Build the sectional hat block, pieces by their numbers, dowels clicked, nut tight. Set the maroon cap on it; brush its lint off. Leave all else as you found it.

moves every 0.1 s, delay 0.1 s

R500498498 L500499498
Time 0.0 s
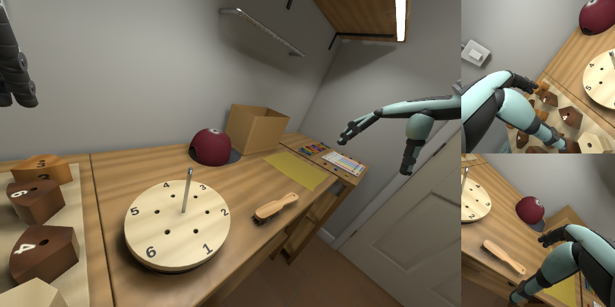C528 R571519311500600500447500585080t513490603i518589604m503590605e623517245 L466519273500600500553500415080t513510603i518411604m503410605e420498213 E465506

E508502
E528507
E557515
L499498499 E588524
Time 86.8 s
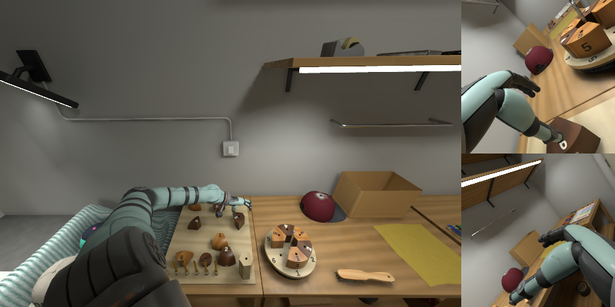C529 R605620233476502597597494525080t513490603i518589604m503590605e537622138 L512661384527596508408528472069t513502605i518420605m504420605e429593335 E546528

L497503502
L500499499500499500500
hold
hold
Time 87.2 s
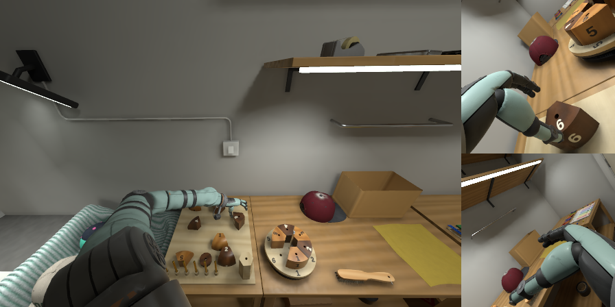C529 R605620233476502597597494525080t513490603i518589604m503590605e537622138 L509664386526596510410528466069t513502605i518420605m504420605e428594334 E546528

hold
hold
L501499500
hold
hold
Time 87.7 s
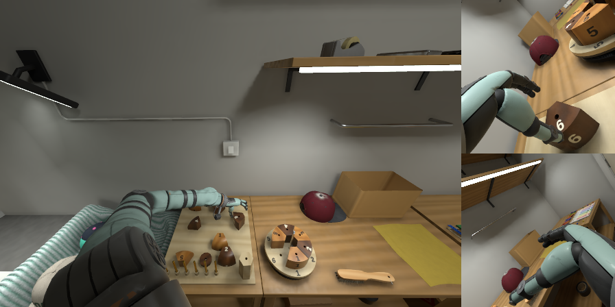C529 R605620233476502597597494524080t513490603i518589604m503590605e537622138 L509665386526596510410528466069t513502605i518420605m504420605e428594334 E546528

hold
L500506499
L500515499500501500500
L501520499
L501521499
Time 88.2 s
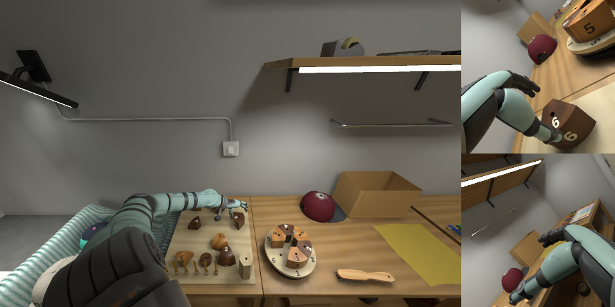C529 R605620233476502597597494524080t513490603i518589604m503590605e537622138 L509668386526596510410528467069t513502605i518420605m504420605e429598333 E546528

L500517500
L500512500
L500505499
hold
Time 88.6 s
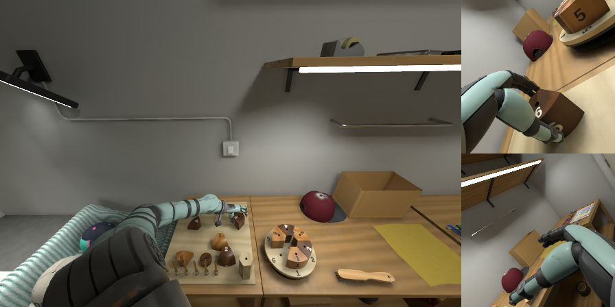C529 R605620233476502597597494524080t513490603i518589604m503590605e537622138 L509676386526596509410528467069t513502605i518420605m504420605e433606330 E546528

hold
Lt500498500i500502500m500503500
Lt500496500i500505500m500505500
hold
Lt500496500i500504500m500505500
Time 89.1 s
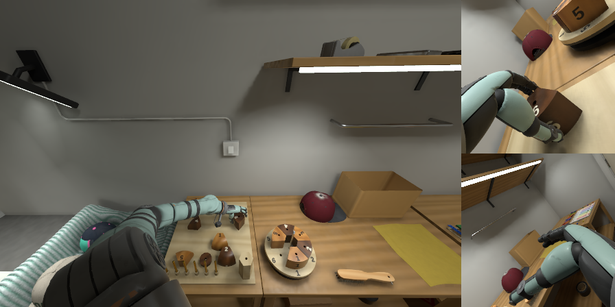C529 R605620233476502597597494525080t513490603i518589604m503590605e537622138 L509677386526596510410528467066t513500605i518421605m504422605e433606330 E546528

Lt500496500i500504500m500505500
Li500505500m500505500
Lt500496500m500505500
Lt500501500i500505500m499500500
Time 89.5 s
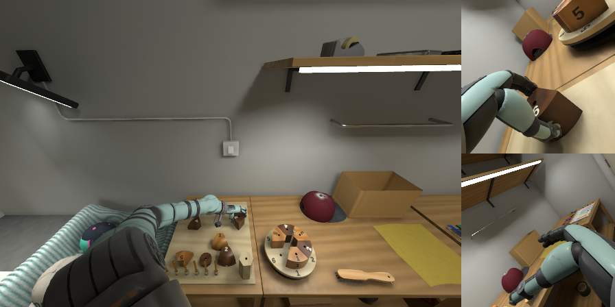C529 R605620233476502597597494524080t513490603i518589604m503590605e537622138 L509677386526596510410528467056t513496605i518427605m504428605e433606330 E546528

Lt500495500i500503500m500501500
Lt500488500i500506500m500503500
Lt501481499i500509500m500506499
Lt501483499
Lt501483499i499511499m500507499
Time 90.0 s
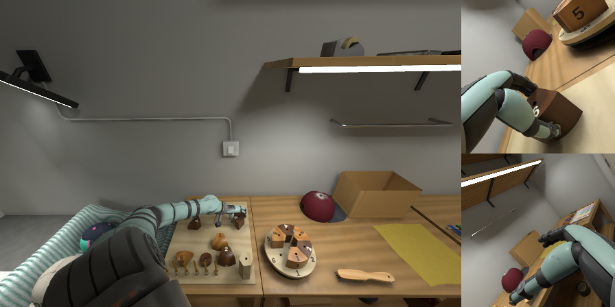C529 R605620233476502597597494524080t513490603i518589604m503590605e537622138 L509677386526596510410528467053t513495605i518429605m503428605e433606330 E546528

hold
hold
Li500510499
Le501505496
Le501512490
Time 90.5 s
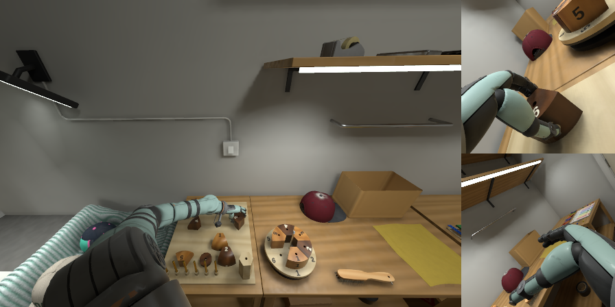C529 R605620233476502597597494525080t513490603i518589604m503590605e537622138 L509677386526596510410528467052t513495605i518430605m503429605e433606330 E546528

Le503517487
Le504518486
Le504514489
hold
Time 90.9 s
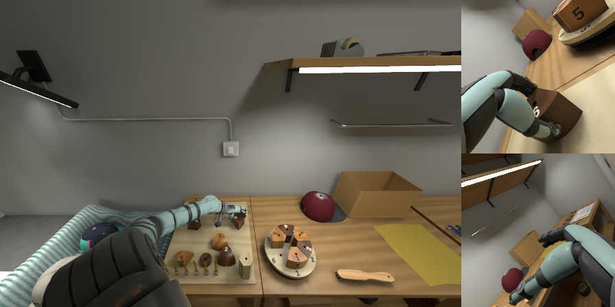C529 R605620233476502597597494524080t513490603i518589604m503590605e537623138 L509677386526596509410528467052t513495605i518430605m503429605e434612325 E546528

hold
L502488497
L505477493500499500500
L515469483500498500500
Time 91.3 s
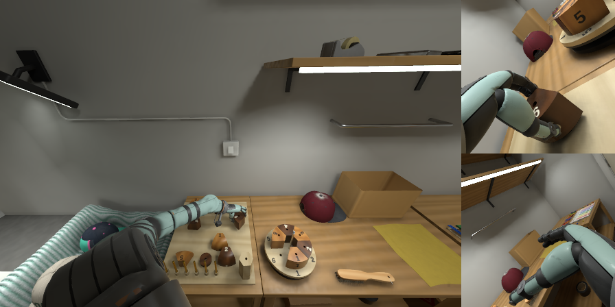C529 R605620233476502597597494525080t513490603i518589604m503590605e537622138 L510673385526596510410527467052t513495605i518430605m503429605e434613324 E546528

L525464471500497500500e484477509
L530463464500497500500e490492500
L533464461500497499500e499511490
L534465462500496499500e508522486
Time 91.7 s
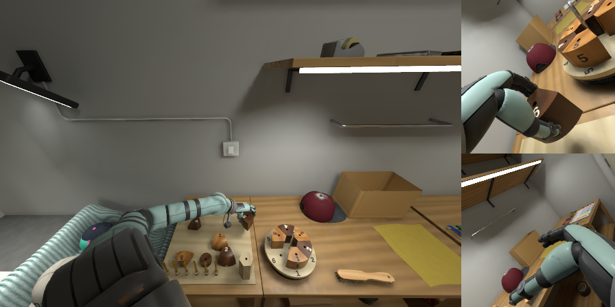C529 R605620233476502597597494524080t513490603i518589604m503590605e537623138 L521659372525596511411527463052t513495605i518430605m503429605e427606326 E546528

L534467463500495500500
L535475461500495500500
L537484458499495499500
L538492457499496499500
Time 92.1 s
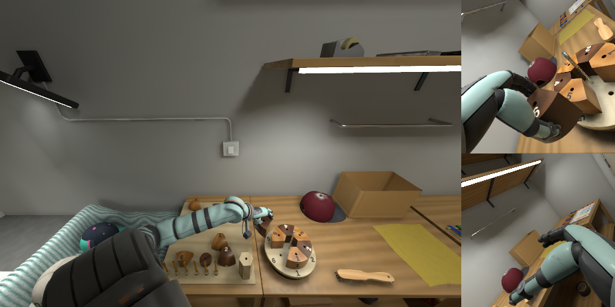C529 R605620233476502597597494524080t513490603i518589604m503590605e537623138 L536647355524596513414528456052t513495605i518430605m503429605e434617320 E546528

L536497460500496500500
L526504471500497500500
L515510482
L506508492
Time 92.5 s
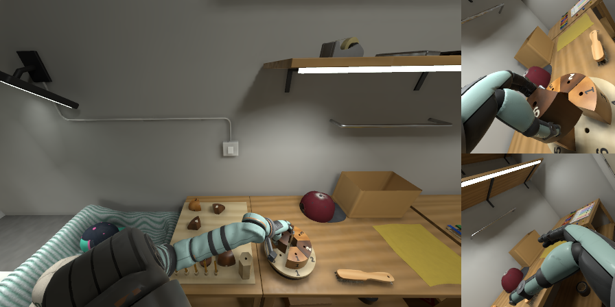C529 R605620233476502597597494524080t513490603i518589604m503590605e537623139 L549648341524596514417528452052t513495605i518430605m503429605e448628311 E546528

L500502498
hold
hold
hold
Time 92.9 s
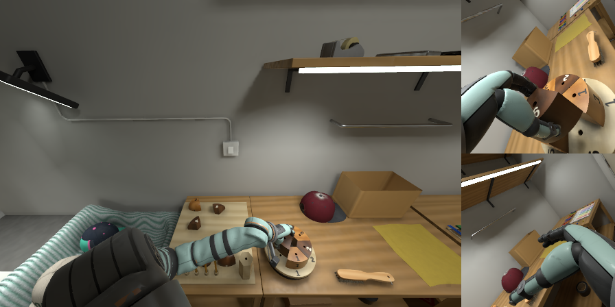C529 R605620233476502597597494524080t513490603i518589604m503590605e537623138 L550649339524596514417528452052t513495605i518430605m503429605e449629309 E546528

L500499500500499500500
L500504500
L500512501499499502500
L500520502
L501527502
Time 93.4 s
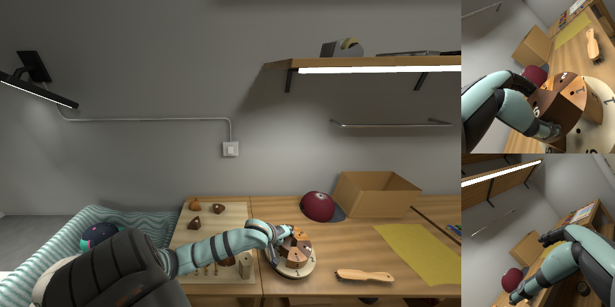C529 R605620233476502597597494524080t513490603i518589604m503590605e537623139 L550652340523596514417526451052t513495605i518430605m503429605e450630309 E546528

L501527501
L500519501
L500510500
L500503500
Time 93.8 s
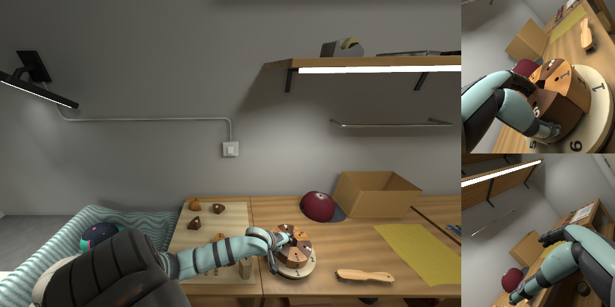C529 R605620233476502597597494524080t513490603i518589604m503590605e537623138 L551664340522597514417526451052t513495605i518430605m503429605e450631306 E546528

hold
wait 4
L499499500
hold
hold
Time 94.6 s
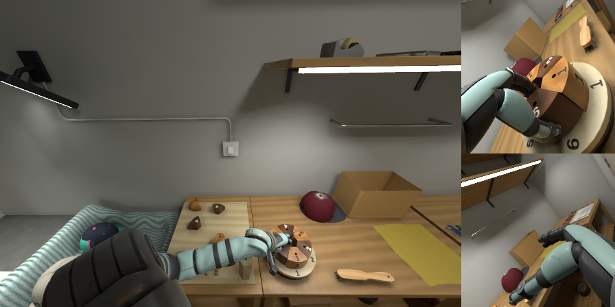C529 R605620233476502597597494524080t513490603i518589604m503590605e537623138 L551665340522597514417526451052t513495605i518430605m503429605e450631306 E546528

L500501500500501501500
L500503500t500487499i500507500m500504499
L500502500499501500500t500496500i500502500m500501500
Lt500501500i500499500m500499500
Lt500501500i500499500m500499500
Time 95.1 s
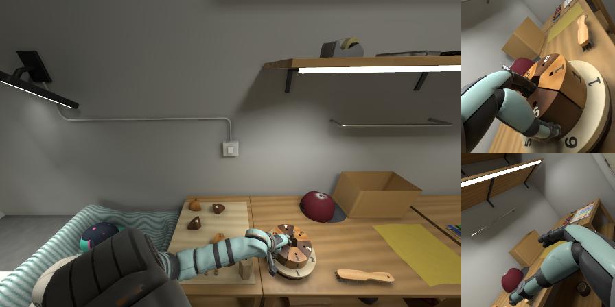C529 R605620233476502597597494524080t513490603i518589604m503590605e537623138 L551666340521597513416525451053t513495605i518430605m503429605e450631307 E546528

Lt500502500i500498500m500498500
Lt500502500i500497500m500497500
Lt500504500i500496500m500496500
Lt500503500i500495500m500495500
Lt500501500
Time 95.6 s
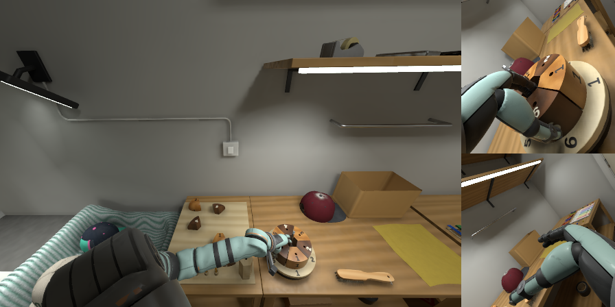C529 R605620233476502597597494524080t513490603i518589604m503590605e537623139 L551666340522597513416525452061t513499605i518425605m503425605e450631307 E546528

Lt500499500
hold
hold
L500485500
L500470500
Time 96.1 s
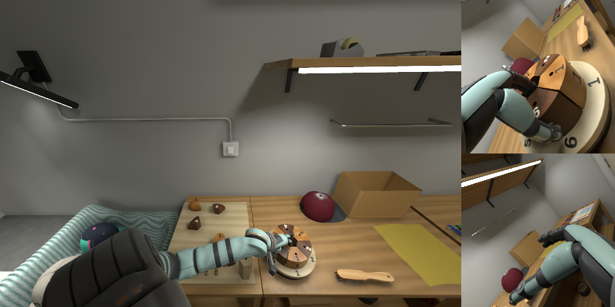C529 R605620233476502597597494524080t513490603i518589604m503590605e537623138 L551665340521597512416525452064t513499605i518423605m503422605e450631307 E546528

L500461500
L497458500500501500500t500498500i500503500m500503500
L484462499500506501500t500492500i500508500m500508500
L467470498499513502500t500489500i500512500m500512500
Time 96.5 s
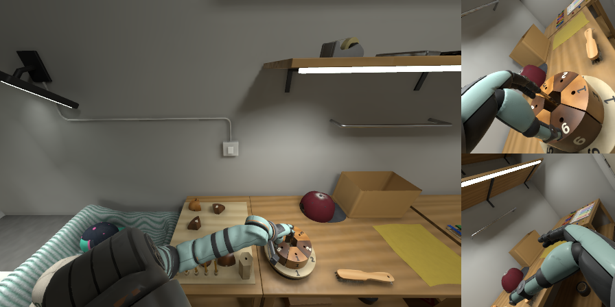C529 R605620233476502597597494525080t513490603i518589604m503590605e537623139 L549649340522597512415525453062t513499605i518424605m503423605e450629311 E546528

L450486496499519503500t500489500i500512500m500512500
L437501495499524504500t500490500i500512500m500512500
L432507494498526504500t500490500i500510500m500510500e432437513
L432508494498527504500t500490500i500505500m500505500e442430509
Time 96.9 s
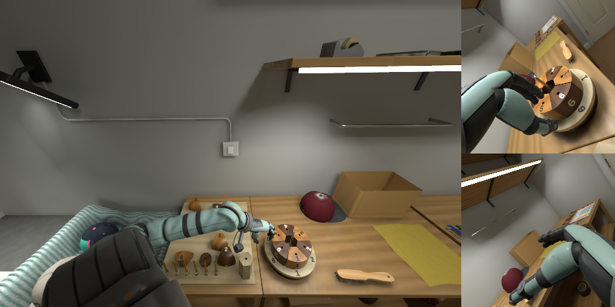C529 R605620233476502597597494525080t513490603i518589604m503590605e537623138 L526645338519598505404520482035t513486605i518438605m503438605e427613319 E546528

L433508495499526504500t500500499m500501500e456430505
L434508495500525505500t500495499i500506499m500504499e466444495
L434508496500526505500t500498500i500502500m500502500e473465485
L434507496500526504500t500494499i500503499m500502499e478480480
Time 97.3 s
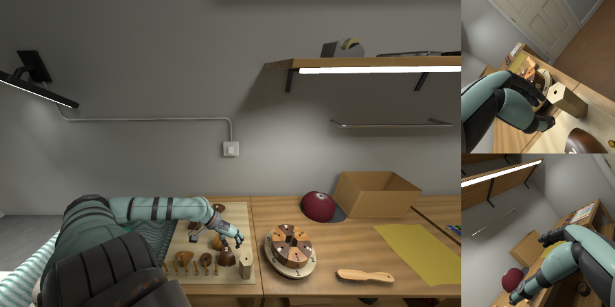C529 R605620233476502597597494525080t513490603i518589604m503590605e537623138 L496649335513599498403513520024t513480604i518444605m503443605e406586320 E546528

L433507500501526504500t499500500i500498500m500500501
L433508505502526505500t499500500
L433509504502526505500
L433509500502525504500
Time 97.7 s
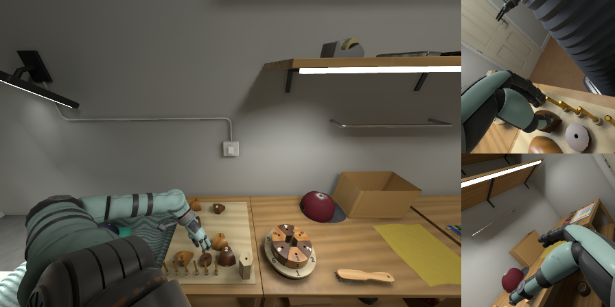C529 R605620233476502597597494525080t513490603i518589604m503590605e538623139 L467652335507600496418508557022t513478604i518444605m503443606e398578312 E546528

L434508493503525504500m500500499
L439508487503524504500
L453511486502518503500
L469512488502512503500
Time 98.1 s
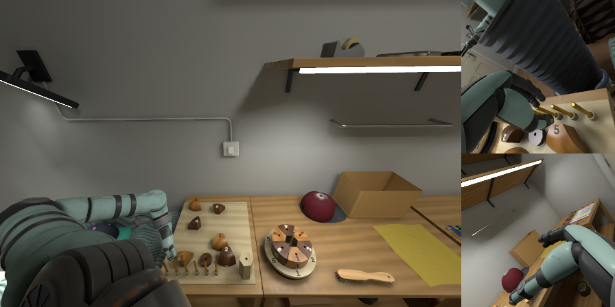C529 R605620233476502597597494525080t513490603i518589604m503590605e538623138 L440656332502600499444502583022t512479604i518443605m503443605e393573305 E546528

L484507493501507502500
hold
hold
hold
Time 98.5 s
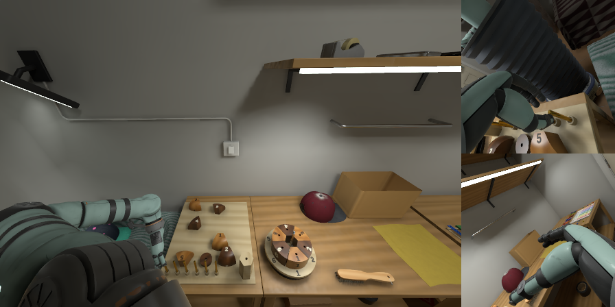C529 R605620233476502597597494524080t513490603i518589604m503590605e538623139 L433659329501600500451501587022t512479604i518443605m503443605e392574302 E546528

L501499500
hold
L501499500
L502499500
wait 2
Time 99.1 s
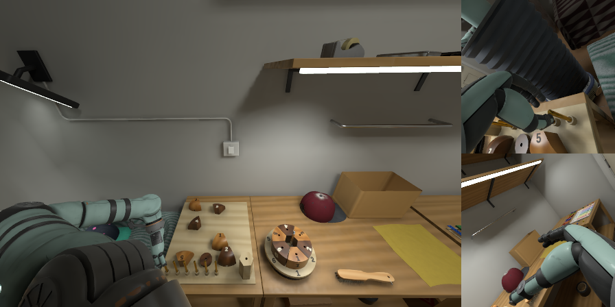C529 R605620233476502597597494524080t513490603i518589604m503590605e538623139 L434659329501600500451500587022t512479604i518443605m503443605e392574303 E546528

hold
L502508500500500501500
L502516500
L502516500
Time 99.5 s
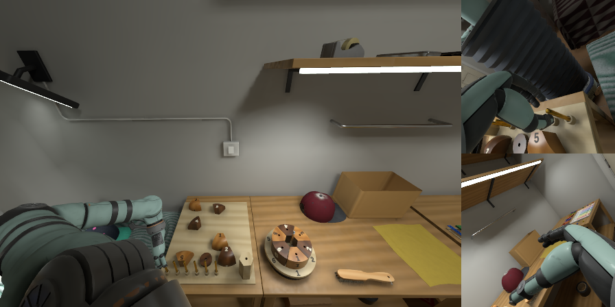C529 R605620233476502597597494524080t513490603i518589604m503590605e538623139 L434662329500600500451500587022t512479604i518443605m503443605e393575303 E546528

L501512500
L501506500
hold
hold
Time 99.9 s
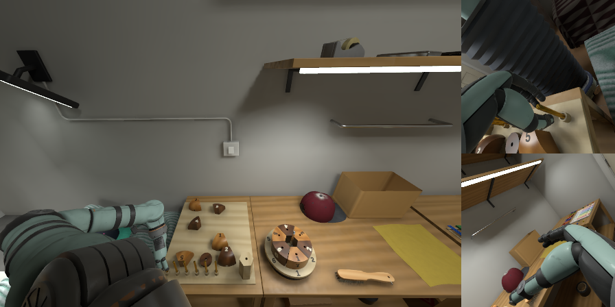C529 R605620233476502597597494524080t513490603i518589604m503590605e538623138 L434667329500600500451500587022t512479604i518443605m503443605e394580303 E546528

Lt500498500i500501500m500502500
Lt500495500i500504500m500504500
Lm500504500
Lt500496500i500504500m500504500
Lt500496500i500504500m500504500
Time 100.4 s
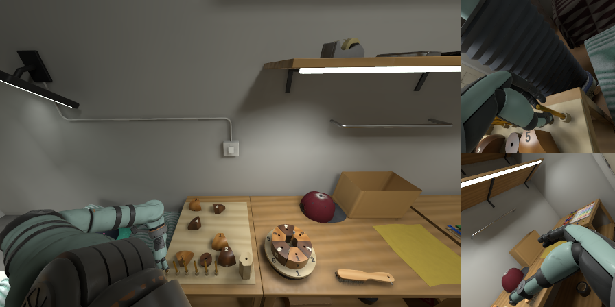C529 R605620233476502597597494524080t513490603i518589604m503590605e538623139 L434667329500600500451500587015t512475604i518446605m503447605e394580303 E546528

Lt500496500i500504500m500504500
Lt500496500i500504500m500505500
Lt500496500i500504500m500505500
Lt500496500i500504500m500505500
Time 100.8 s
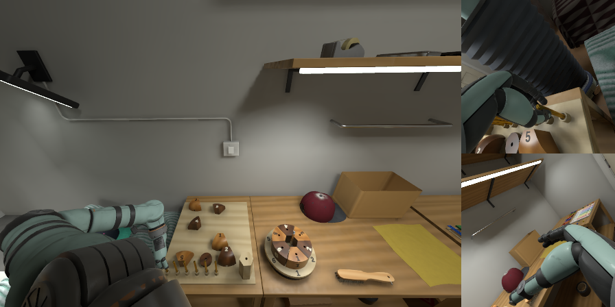C529 R605620233476502597597494524080t513490603i518589604m503590605e538623139 L434667329500600500451500587006t513470604i518451605m503452605e394580303 E546528

Lt500496500i500504500m500505500
Li500505500m500504500
Lt500497499i500502499m500500499
Lt500496498
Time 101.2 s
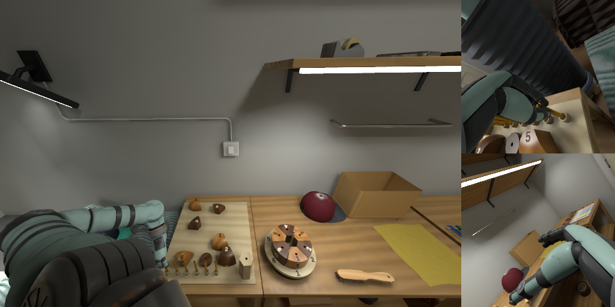C529 R605620233476502597597494524080t513490603i518589604m503590605e538623139 L434667329500600500451500587001t513468605i518454606m503456606e394580303 E546528

Lt501493498i499503498m500502499
Lt501494499i499504499
Lt501495499
hold
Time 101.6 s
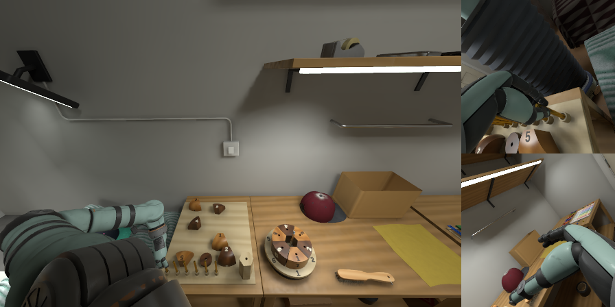C529 R605620233476502597597494524080t513490603i518589604m503590605e538623138 L434667329500600500451500587000t513467605i518454605m503456605e394580303 E546528

L501496500
L501486500
L501474500
L503464501
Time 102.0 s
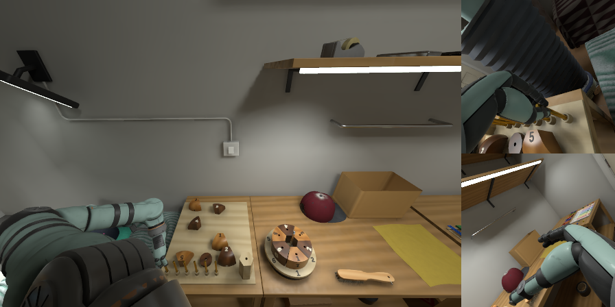C529 R605620233476502597597494524080t513490603i518589604m503590605e538623138 L434663329500600500451500587000t513467605i518454606m503456605e393578303 E546528

L508459504500501500500e497473502
L524467516e506490514
L541478528499502500500e517501531
L552485530e526502542
